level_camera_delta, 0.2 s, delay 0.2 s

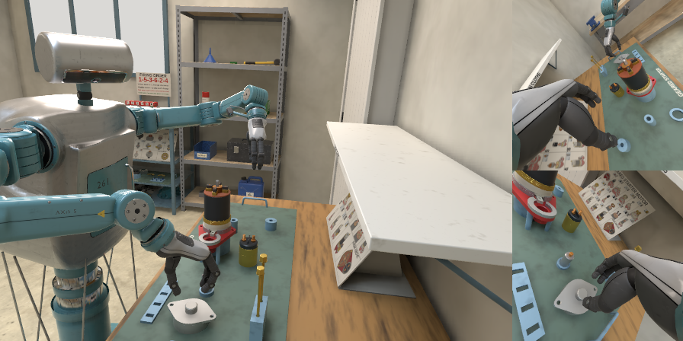R -117 434 569, 0 100 1, 93 0 35, 40, tips 15 19 125, 24 74 125, 6 74 125. L 7 279 998, 1 100 0, -19 0 98, 71, tips 16 -4 124, 24 -90 125, 7 -90 125. Base. Camera 1327, 1 30 96, 100 -4 0

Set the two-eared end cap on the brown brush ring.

R500512500499499501501t500500500i500500500m500500500 L500500500t500500500i500500500m500499500 B500500500
